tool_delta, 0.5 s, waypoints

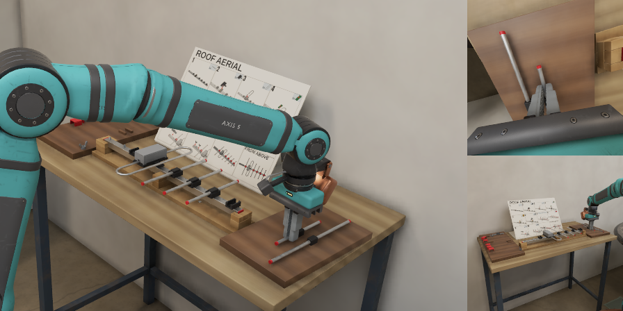R 182 698 1116, 0 100 0, -69 0 73, 6. Camera 731, 3 42 91, 100 -8 0

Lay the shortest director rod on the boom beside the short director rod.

R507515454500500499494
